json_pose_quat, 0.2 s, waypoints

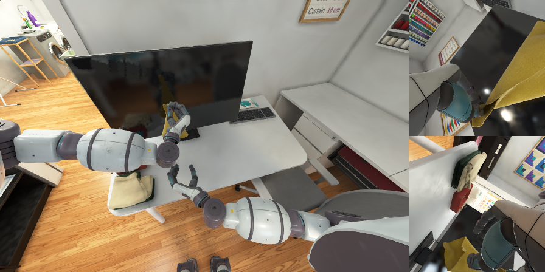R 444 65 462, 100 1 -8, -1 100 -4, 48, tips 21 24 153, 30 92 154, 6 92 155. L 650 102 683, 86 44 24, -45 89 -1, 0, tips 21 -49 154, 29 -63 155, 8 -61 155. Base. Head -5 48. Camera 105 -7 1073, 67 -6 -74, -9 -100 0
{"right": {"position": [0.444, 0.065, 0.462], "rotation": [0.676, -0.017, 0.736, -0.009], "gripper": 0.048, "thumb": [0.021, 0.024, 0.153], "index": [0.030, 0.092, 0.154], "middle": [0.006, 0.092, 0.155]}, "left": {"position": [0.650, 0.102, 0.683], "rotation": [0.768, -0.145, 0.597, 0.181], "gripper": 0.000, "thumb": [0.021, -0.049, 0.154], "index": [0.029, -0.063, 0.155], "middle": [0.008, -0.061, 0.155]}, "base": [0.000, 0.000, 0.000], "head": [-0.086, 0.836]}

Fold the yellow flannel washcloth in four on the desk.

{"right": {"position": [0.454, 0.084, 0.465], "rotation": [0.707, 0.013, 0.706, -0.036], "gripper": 0.051, "thumb": [0.021, 0.022, 0.154], "index": [0.030, 0.093, 0.154], "middle": [0.006, 0.094, 0.155]}, "left": {"position": [0.650, 0.102, 0.684], "rotation": [0.768, -0.146, 0.596, 0.181], "thumb": [0.026, -0.086, 0.136], "index": [0.028, -0.037, 0.143], "middle": [0.007, -0.049, 0.148]}}
